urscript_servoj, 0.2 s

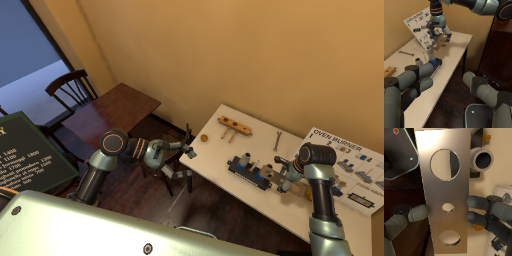R joints 3 17 105 18 -107 26, 428 -315 207, 0 0 -100, 93 -36 0, 47, tips 0 -33 131, 12 31 131, -12 31 131. L joints -14 21 136 77 -84 30, 334 72 401, 11 -88 -46, -99 -7 -11, 42, tips 0 30 146, 12 -29 147, -12 -29 147. Torso joints 930. Base. Head 12 53. Camera 126 16 883, 59 13 -80, 22 -98 0
servoj([0.0558, 0.2921, 1.8316, 0.3079, -1.8746, 0.4487]) # right
rq_move(159) # right
set_thumb([0.000, -0.033, 0.131]) # right
set_index([0.012, 0.031, 0.131]) # right
set_middle([-0.012, 0.031, 0.131]) # right
servoj([-0.2500, 0.3623, 2.3793, 1.3483, -1.4730, 0.5187]) # left
rq_move(170) # left
set_thumb([0.000, 0.030, 0.146]) # left
set_index([0.012, -0.029, 0.147]) # left
set_middle([-0.012, -0.029, 0.147]) # left
set_torso([0.930])
set_base([0.000, 0.000, 0.0000])
set_head([0.2179, 0.9253])

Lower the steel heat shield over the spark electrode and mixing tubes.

servoj([0.1242, 0.0705, 1.7876, 0.0757, -1.9107, 0.3822]) # right
rq_move(189) # right
set_thumb([0.000, -0.019, 0.125]) # right
set_index([0.012, 0.020, 0.127]) # right
set_middle([-0.012, 0.020, 0.127]) # right
servoj([-0.2516, 0.3652, 2.3791, 1.3508, -1.4698, 0.5174]) # left
set_thumb([0.000, 0.030, 0.145]) # left
set_base([0.000, 0.000, 0.0007])
set_head([0.2169, 0.9253])
